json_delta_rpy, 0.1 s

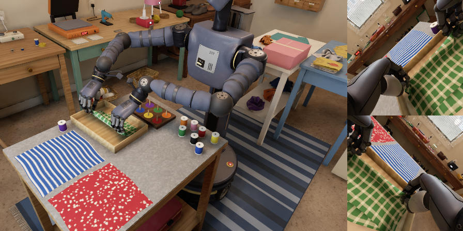R 657 -218 842, 13 5 -99, 94 30 14, 0, tips 16 47 121, 20 61 125, 4 59 124, -13 55 122, -27 58 110. L 638 -37 842, 14 -1 -99, -98 12 -14, 0, tips 17 -48 121, 21 -61 126, 4 -53 123, -12 -52 121, -27 -54 109. Base. Camera 1101 669 1525, -61 -53 -59, -69 72 7

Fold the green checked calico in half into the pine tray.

{"right": {"position": {"x": 5.7, "y": 1.3, "z": -4.2}}, "left": {"position": {"x": 6.6, "y": 0.3, "z": -2.8}}}
